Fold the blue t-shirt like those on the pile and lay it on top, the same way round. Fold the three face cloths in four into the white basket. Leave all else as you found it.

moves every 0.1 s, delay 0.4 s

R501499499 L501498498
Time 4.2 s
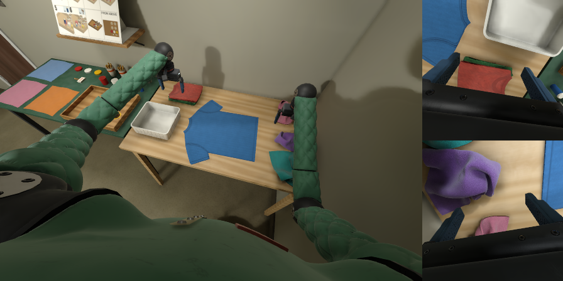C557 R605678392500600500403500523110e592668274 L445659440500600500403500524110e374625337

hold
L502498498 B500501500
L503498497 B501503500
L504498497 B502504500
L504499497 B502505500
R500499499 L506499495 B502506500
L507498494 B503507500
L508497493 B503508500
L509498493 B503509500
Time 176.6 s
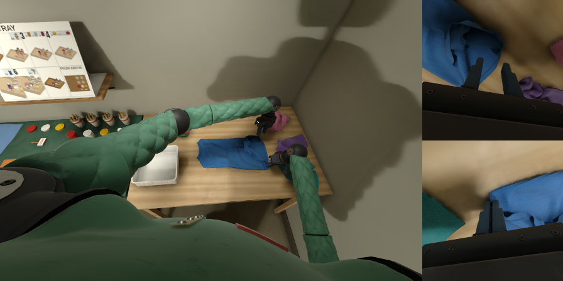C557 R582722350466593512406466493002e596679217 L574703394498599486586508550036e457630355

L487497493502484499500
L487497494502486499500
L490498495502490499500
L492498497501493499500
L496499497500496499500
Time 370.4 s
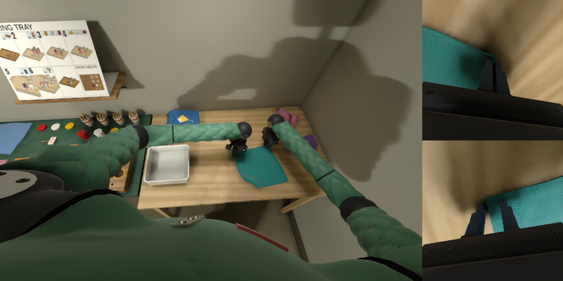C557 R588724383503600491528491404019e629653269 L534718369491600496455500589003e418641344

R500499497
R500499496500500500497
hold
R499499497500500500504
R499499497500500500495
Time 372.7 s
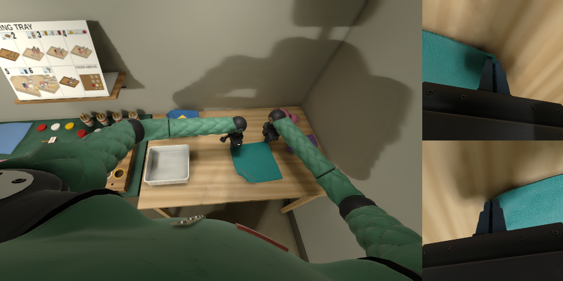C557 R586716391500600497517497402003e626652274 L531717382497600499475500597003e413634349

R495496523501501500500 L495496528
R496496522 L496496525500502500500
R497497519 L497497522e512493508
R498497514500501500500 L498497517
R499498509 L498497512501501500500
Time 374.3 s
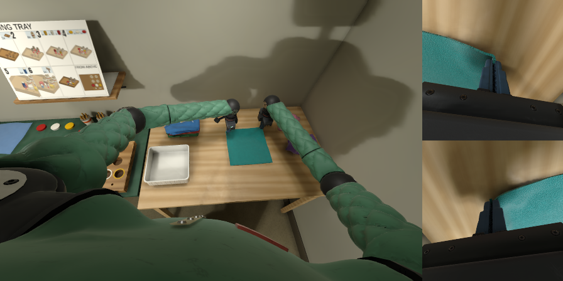C557 R582714413500600500511500401003e616648291 L527714407500600501489499599003e416627355

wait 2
R500495499501500500500 L500495499
R500491498502500500500 L500491498502501500500
R500487495503501500500 L500487496503501500500
R500484492504501500500 L500484493504500501500
R501483488505500500500 L501483489504500501500
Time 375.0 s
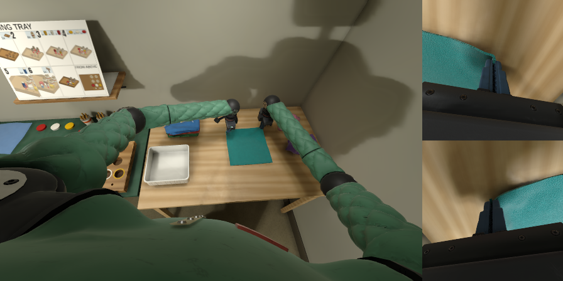C557 R582713413500600500511500401003e616648290 L528714407500600501489499599003e416627355

R502483484505500501500 L501483485505501500500
R502484480505501501500 L501484481505501500500
R502485477505501501500 L501486478505501501500
R502489472505501501500 L502488475505500501500
R502491470505500500500 L502491473505500501500e499501499
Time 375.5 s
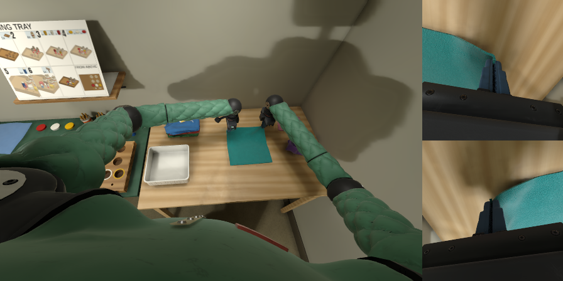C557 R583706408500600508511508401003e622649283 L528706403500600508490492599003e411625355

R503493468505500500500 L502494470505501501500
R503495466505501501500e511506469 L502495468505501500500
R502499465505501501500e510506468 L502498468505500500500
R502502465505500500500e511505468 L502502467505500501500
R503504466504500500500e510503468 L503504468505501501500
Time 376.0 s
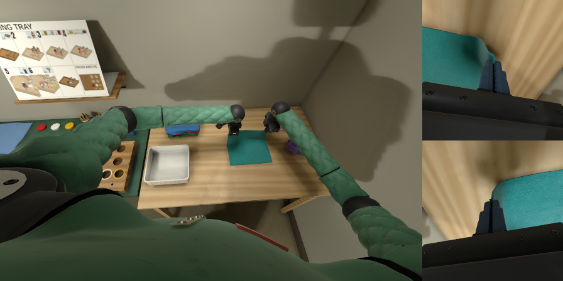C557 R584700394499598518510518402003e632652266 L529701389498598518491482598003e408625354

R502507466505501501500 L503506469505501500500
R502510468505501501500 L501510470505501500500
R501512470505500500500 L501513473505500501500
R502514473505500500500 L501515476505500501500
R501517475505500501500 L501517477505501500500
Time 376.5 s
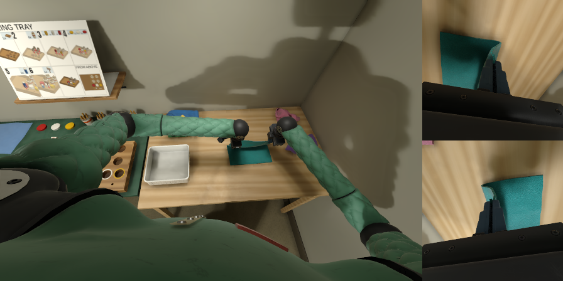C557 R586702375498596527508527404003e639654245 L531703372498596527492473596003e407630351

R500517480505500501500 L500517481505501500500
R500519483505501500500 L500519484505500500500
R501519488505501500500 L500519489505500500500e508508496
R500517492504500500500 L500517493504501501500e508506497
R500513496503500500500 L499513497503501501500e506505497
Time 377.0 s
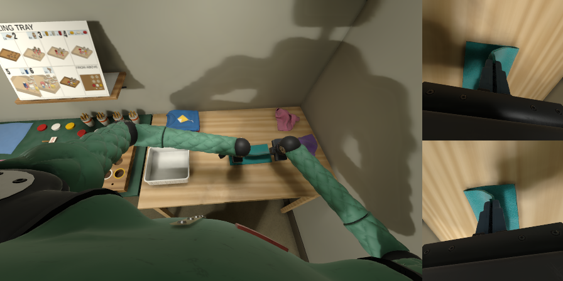C557 R587711362497593536507536407003e642654228 L531712360498593536493464593003e409637346

R499508499503501500500 L499510498502500500500
R498503499
hold
hold
R500499499
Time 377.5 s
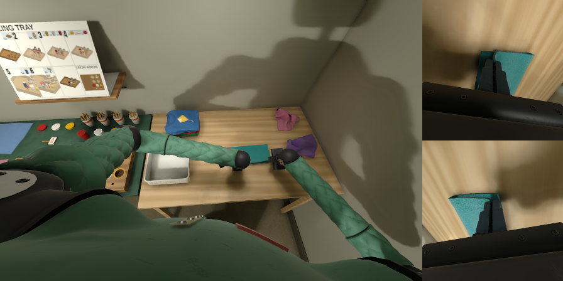C557 R587720358497591542506542409003e641656221 L532721357497591542494458591003e411641343

hold
hold
L498499499
hold
L498499500
hold
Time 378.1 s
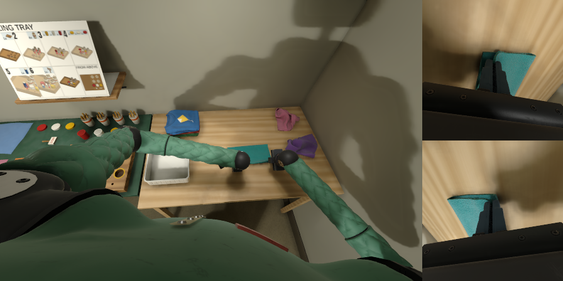C557 R587721358498591542506542410003e641656221 L532721357497591542494458591003e411641343

hold
hold
R499497502500500500510 L499498501501500500510
R498496504500500500519 L499497503501500500519
R498496504 L499497504
R499497503 L499496504
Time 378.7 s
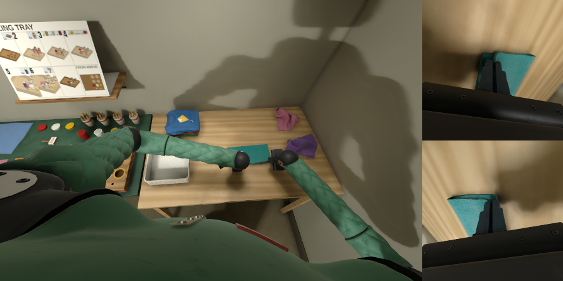C557 R587721358498591542506542410003e641656221 L531721357497591542494458591003e411641343

R500497500 L499497500
R500497495 L499498495
R500497491 L500498491
R500496490 L500496489
R500494488 L500494488
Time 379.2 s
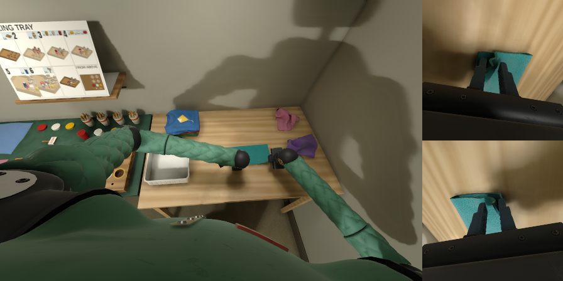C557 R587720360498591542506542410022e641656223 L531720359497590543494457590022e411640343

R500491488499500500503 L500491488499501500503
R501480492496505500500e499501503 L495482490496504500500
R502471498493511500500 L489473493492508500504
R502474500491514500500 L484474495491511500500e479478513
R501483501491514501500 L484481496492512500505
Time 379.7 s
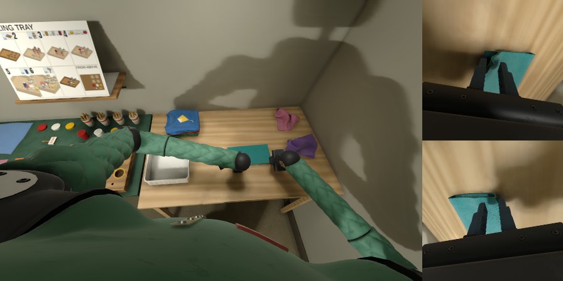C557 R588718355497591542506542409022e643654219 L532718354497591542494458590022e411642343

R500492501492514503500 L485487497494512501500
R501496503494515504503 L485491498496513502500
R501497505495516504500 L485492498497514503500
R500498506495515503500 L484493498497513503500
R499498508494515503500 L484493499497514502500
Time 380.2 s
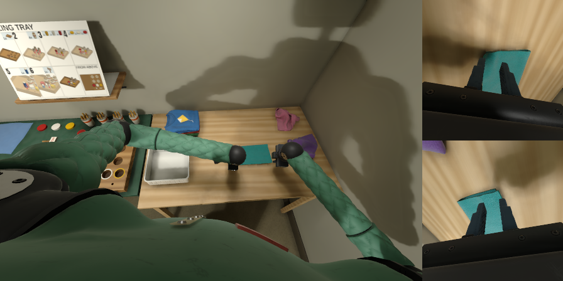C557 R589707354503596529486529405025e640657224 L526707350503595530510470595027e400632347

R499498509494515504500 L483495500497514502503
R499498510495515504500 L484495501497513502500
R499498510495515503500 L484494501497513503500
R499498509495514503500 L484495500497513503500
R499498508495514504503 L484495501497513502500e488481506
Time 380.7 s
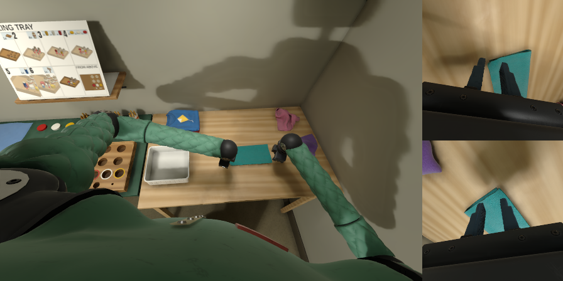C557 R590707358503598517457517411028e631662231 L518704350506597523536476590027e391623351

R499498508495515504500 L484496501497514502500
R499498508495516504500e478509518 L483495503497514502500
R499499506496515503500e479509514 L483496503497513502500
R499500505498516503500 L482496504497513503500
R499500505499516503500 L482497505497514503500
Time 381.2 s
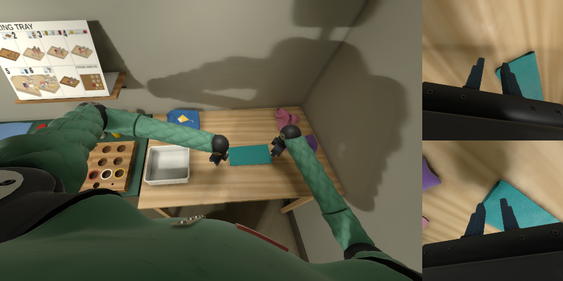C557 R590707363498600507432504426031e622667239 L509702351506598516559483579030e384613353

R499501505499516503500 L483497505497514502503
R499501505499516504500 L483497505497513502500
R499502504498516504500 L483497507497513503500
R499503504498515503500 L482498508497513503500
R500503505499515503500 L482498508497513502500
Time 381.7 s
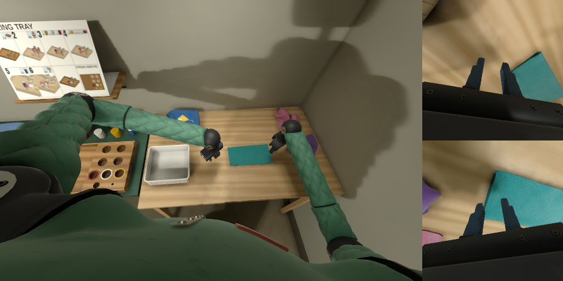C557 R589707367493600503414495450031e613671242 L500700354505599509579490561030e377604354

R499503504499515503500 L483498508498513502500
R500503503499513503500 L485498507498511502500
R500502501500510502500 L489498505498508502500
R501500500500507501500 L493499503499506501500e501492504
R500500500 L497499501e503495504
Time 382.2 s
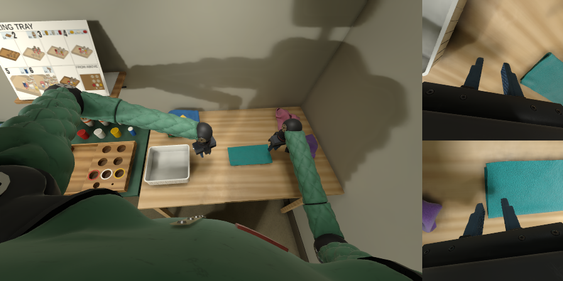C557 R589709370487599503403488478031e604674244 L490699358503600503592497540033e372596354

L499498500500501501500e502499502
R500499499500500500500 L500499499e503502501
L501499499500500500500e504501502
hold
hold
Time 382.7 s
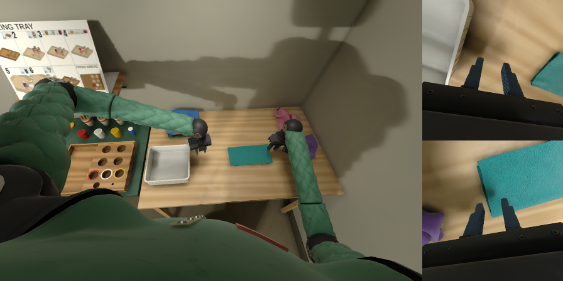C557 R589710371485599504401485492031e600675244 L486699361501600500596499528033e370593354

hold
hold
R502499498 L502498498
hold
hold
hold
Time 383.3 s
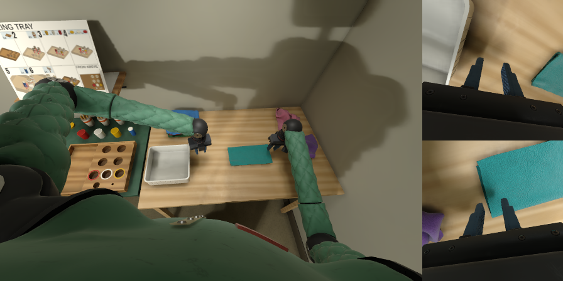C557 R589710371485599504401485492031e600675244 L485700361500600500596500528033e370593354

R500503498499500500500
R500508496
R501513495498500500500
R501516495497500500500
R501517497497500500500
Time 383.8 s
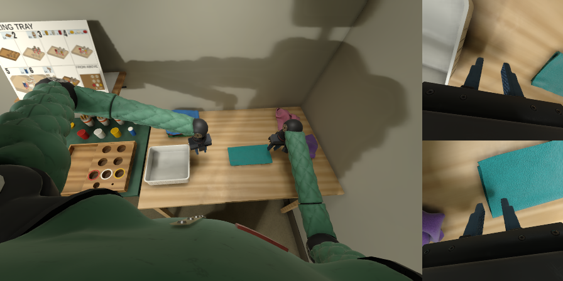C557 R589711371485599503401485492031e600675244 L486699361500600500596500528033e371593355

R501517498
R501514498
R501509498500500500497
R500503499
R499500499
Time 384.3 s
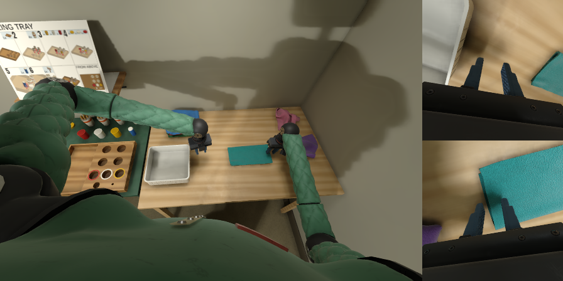C557 R589720370485599499401485493031e600676244 L486699361500600500596500528033e371593355

R498499499500500500495
R498499499500500500490
R499499499
R498500499500500500497
R498500499
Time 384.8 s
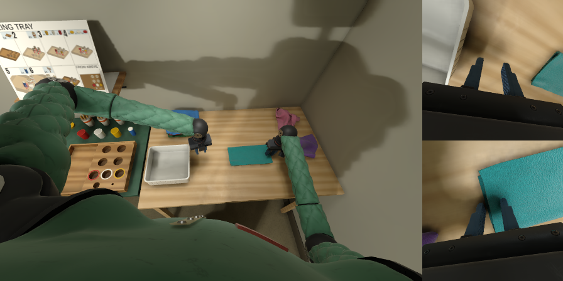C557 R588723369485599499401485493023e599676243 L486699361500600500596500528033e371593355

R498499499500500500495
R498499498
R498500498500500500497
R498500499
R498500499
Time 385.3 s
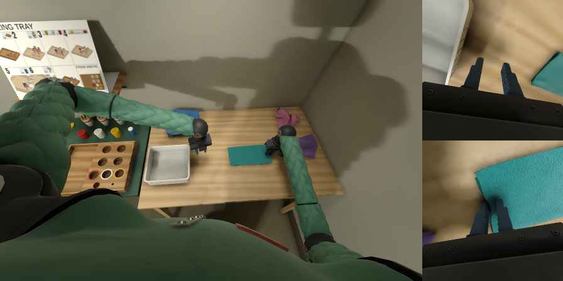C557 R587723369485599498401485493011e599676244 L486699361500600500596500528033e371593355

hold
hold
hold
hold
hold
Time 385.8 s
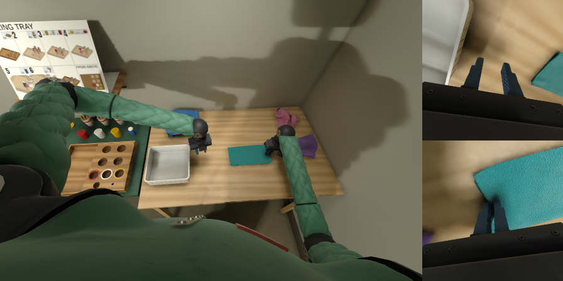C557 R586723369485599498401485493008e598676244 L486699361500600500596500528033e371593355

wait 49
R500494498501500499500 L499499499
R499487498501500498500 L498498499500501500500
R497482499500500496495 L496497499
R494478499500500495500 L495497500500501499500
R491477498501500494500 L494497500500502499500
R487476498501500494500 L493497500501502499500
R482478497500500494500 L494497500501502499500
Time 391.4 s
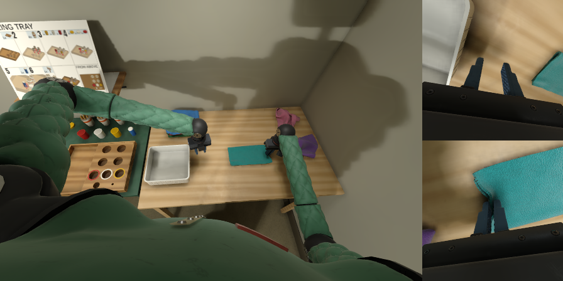C557 R585718369488599499401488493007e598676244 L485699361501600500596499527033e370593354

R479480497500500494500 L494497499500502499500
R476483497501500493500e487501511 L494496500500502499500
R474484497501500493500 L493496500500502499500
R472488497500500494500 L493497500500502499500
R470490497500500494500 L494497500501502500503
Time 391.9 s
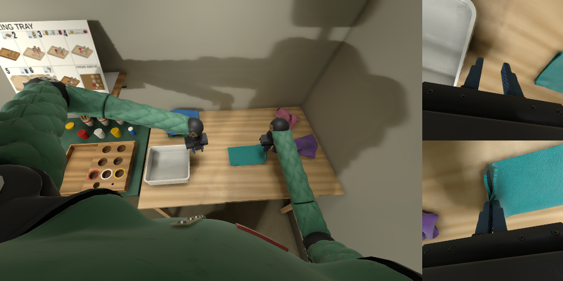C557 R577707368500600500400500493004e597676246 L481698361503600501597497524033e366591352

R469494497501500494500 L494497500501502500500
R469498496501500494500 L494497500500502499500
R469501496500499494500 L494497500500502499500
R470503496500499494500 L494496500500502499500
R472507496501500493500 L494496500500502499500
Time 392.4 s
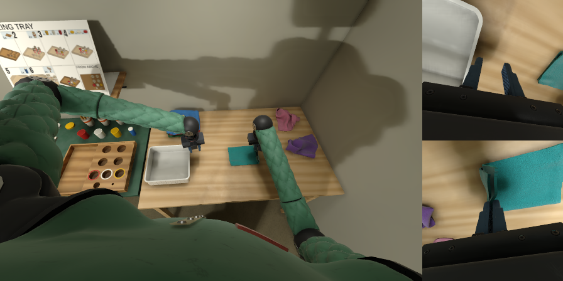C557 R561701367513599501401513493003e590677249 L477697362504600501598496520036e362589350

R474511496501500493500 L494497500501502499500
R476513497501500494500 L494497499501502499500
R479515497501500494500 L494496499500502499500
R483517497501500494500 L494496500500502499500
R486518498500500494500 L494497501
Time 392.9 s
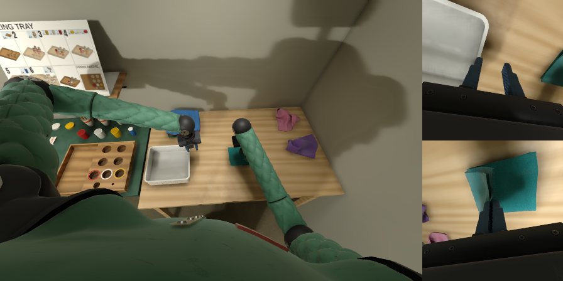C557 R545704366526597502404526493003e582678252 L474696363507600501598493516036e358586347

R490518498500500494500 L494497500500502500500
R494516498501500495500 L495497500500502499500
R497514498501500496500 L496497500
R500509499 L498497499501501500500
R500504499500500499500 L499498499
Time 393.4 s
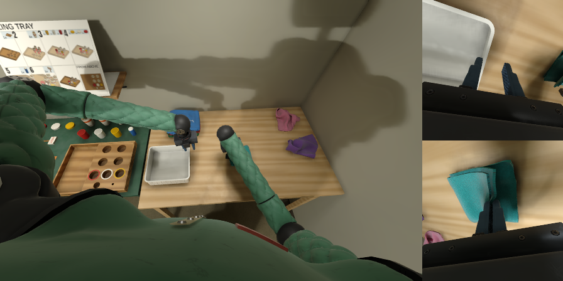C557 R536714365537593502407537493003e576679254 L470695363508600501599492512036e355585345

L500499499500500500500
hold
hold
R498499499
R495499498
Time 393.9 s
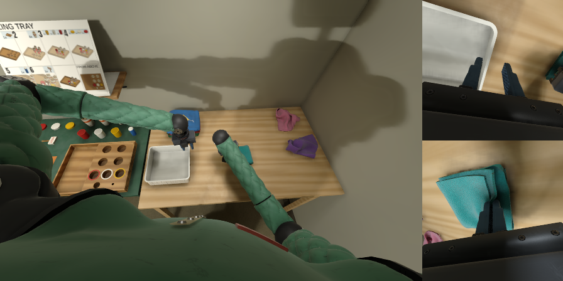C557 R535719365541591503409541493003e575679254 L469695364509600501599491511036e353584344

R493499498
R493499498
R494499498
R495499498
R497499498
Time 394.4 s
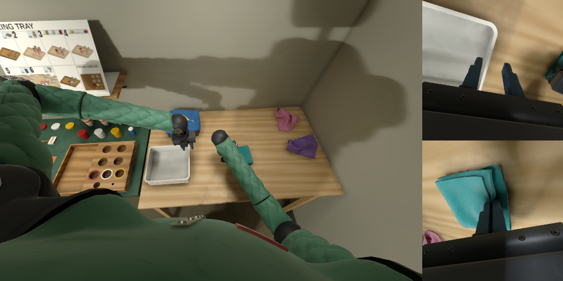C557 R533719365541591503409541493003e574679254 L469695364509600501599491511036e353584344

hold
hold
R503498499500500500510
R504497500500500500517
R505497500
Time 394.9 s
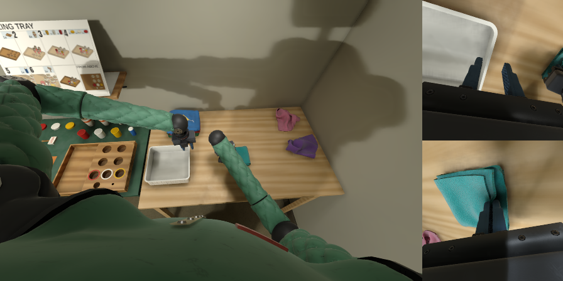C557 R530719365541591503409541493003e572679254 L469695364509600501599491511036e353584344

R505497499
R502497499
R498497499
R495497498
R493495498
R492492498
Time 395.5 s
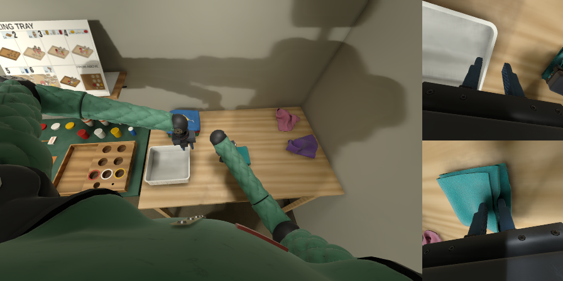C557 R532719365541591503409541493020e573679254 L469695364509600501599491511036e353584344

R493488498500500501504
R497478499501500507500
R502470499502499513504
R506472499502499513500e506500497
R511480500501499511500 L502498498
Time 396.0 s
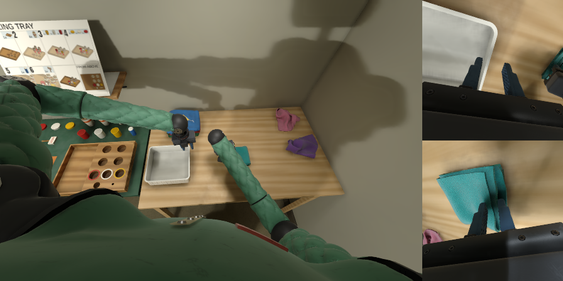C557 R528716364541591503409541493020e571679255 L469695364509600501599491511036e353584344

R518487502501499509500 L508499499500500501500
R524491503501499507500 L516500500500500502500
R533493504501499506500 L524500501500500503500
R540494505501499506503 L531500501500501503500e532508523
R543495505501499506500 L536501501500501503500
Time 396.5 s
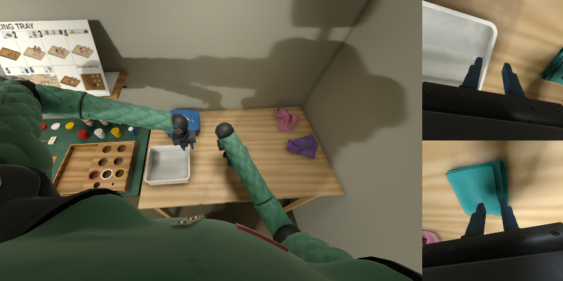C557 R531704365522597506403522492027e575680251 L469695364509600501599491511036e354584345

R547494505502499506500 L538502501500500504500
R548494505502499506500 L538502500499500504500
R547495505501499506500 L538502500499500504500
R545495504501499505500 L537503501500501504500
R542494504501499504500 L537503501500501504500
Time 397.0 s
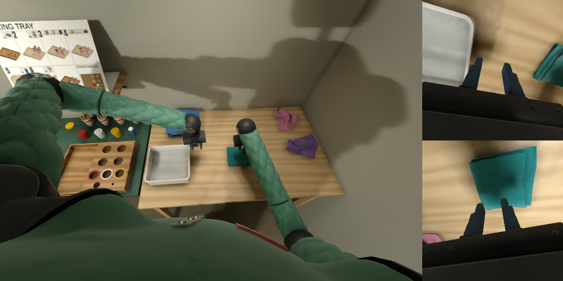C557 R551701368509599508401510491030e587679247 L485696365503600501599496510036e371589356

R541494504501499502500 L537503501500500504500e546508517
R539494504501500501500 L537504501500500504503
R539494503 L538504501500500504500
R539494503501500500500 L539504501500501504500
R539494504 L537504502500501504500
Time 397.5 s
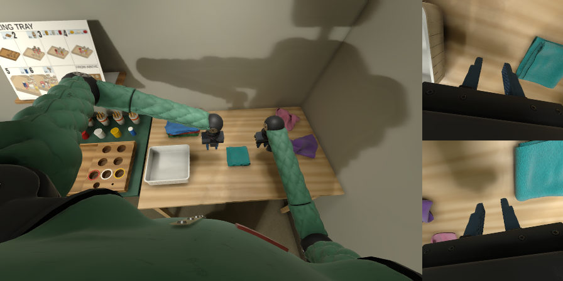C557 R575699371500599510401501489030e599676244 L505698366495600499599505510036e393595366

R540494504501500500500 L538505501500500503500
R539494503 L536506501500500503500
R538494503502500500500 L536506502500501503500e548508504
R536495503 L536506502500501504500e548506503
R531495503 L536507502500500503500e547508500
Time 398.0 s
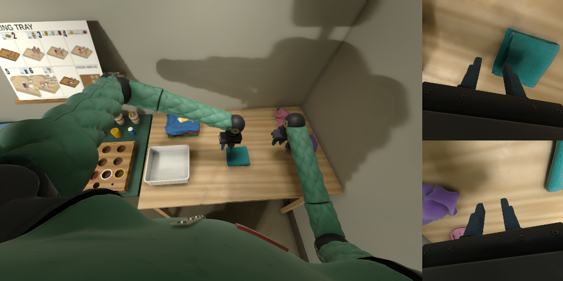C557 R597696373499599512401500489030e609672244 L525701367487599499599513509039e417600370

R525495503 L533507501500500503500
R516496502 L528506501500501503500
R507497500 L522504501
R501497499 L515502501501500501500
L506500500
